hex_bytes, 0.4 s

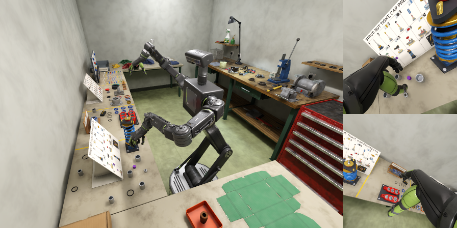R -268 405 1300, 0 100 0, -99 0 -15, 96, tips 15 -13 123, 24 106 124, 6 106 125, -10 41 66, -22 39 60. L -229 754 860, 0 100 -1, 94 0 33, 43, tips 15 -17 124, 24 -76 125, 7 -76 125, -10 -41 66, -21 -39 59. Base. Camera 929, 0 51 86, 100 0 0

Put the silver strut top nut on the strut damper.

7FC80180180080080000080080080080080080080080080080080080080080080052E8A4B5380080080085C8017FB7FA8007F67F98007F67F98008008007F4800807800800800
